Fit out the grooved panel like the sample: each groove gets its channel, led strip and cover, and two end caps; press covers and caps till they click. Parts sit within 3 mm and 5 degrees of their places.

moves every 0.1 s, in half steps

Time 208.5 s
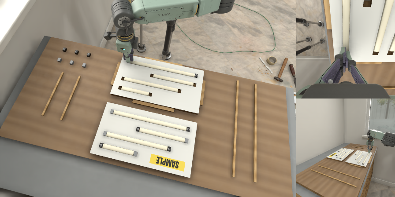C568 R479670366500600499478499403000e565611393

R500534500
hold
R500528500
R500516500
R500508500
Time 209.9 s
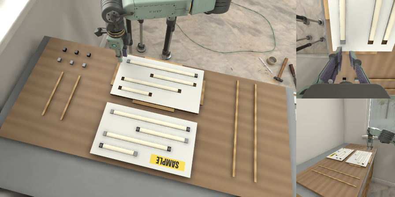C568 R470663365500600500478500403025e559606388

R396492490
R392500490
R395502488
R399504488
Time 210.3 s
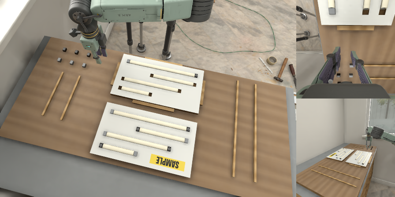C568 R447663363501600500478500403030e539602373

R405504489
R420504493
R436502495
R456502495
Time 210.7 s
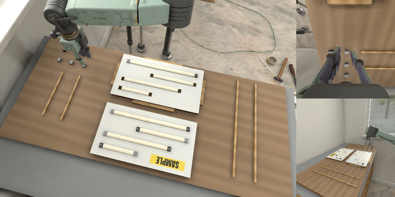C568 R431663361501600500478500403030e522601365

R472502497
hold
R496500500
hold
R500500500
R502502500
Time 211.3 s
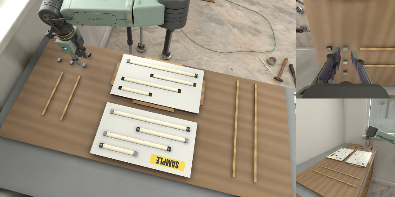C568 R429663361500600500478500403030e519601364

R500512500
R500522500
R500534500
R500540500
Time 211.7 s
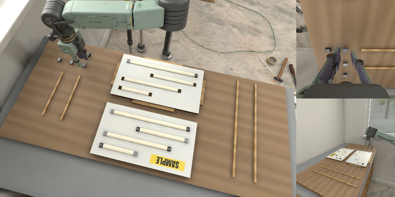C568 R429668361500600500478500403030e519603363

R500534500
R500522500
hold
hold
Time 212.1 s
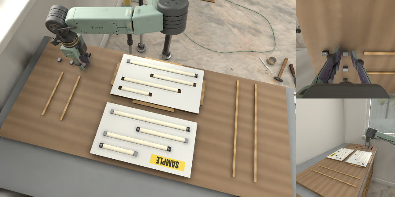C568 R429673361500600500478500403030e519605363

R500500500
hold
R500500500500500500470
hold
hold
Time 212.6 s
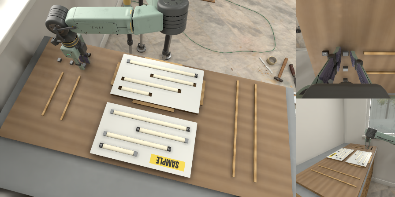C568 R429673361500600500478500403023e519605363

hold
hold
hold
hold
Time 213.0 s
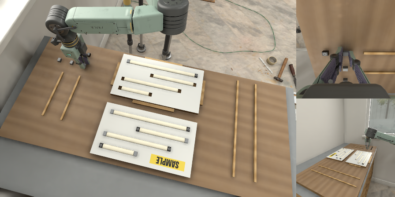C568 R429673361500600500478500403016e519605363

hold
R500498500
R502484498
R508468497
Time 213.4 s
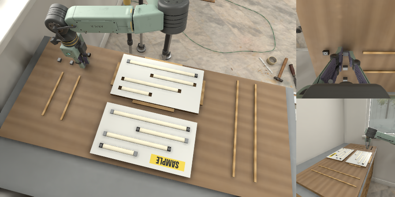C568 R429670361500600500478500403016e519604363

R535454494
R562450489
R590462484
R607480480
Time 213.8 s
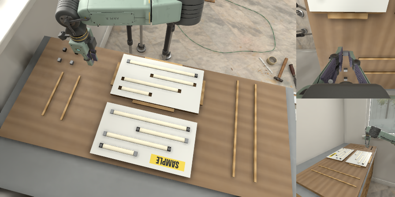C568 R444662358500600499478499403016e531601369

R615494479
R613498479
R615500479
R615500479
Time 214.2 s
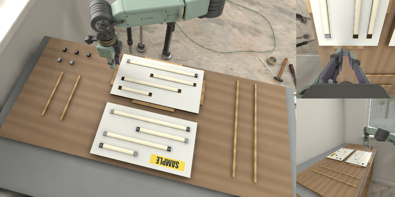C568 R468661353499600500478500403016e552604381

R613500479
R613500479
R613500479
R613500479
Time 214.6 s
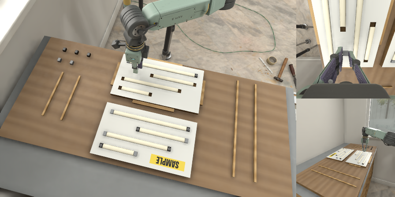C568 R493661349500600500478500403016e567609396

R615500477
R611500479
R611500479
R615500477
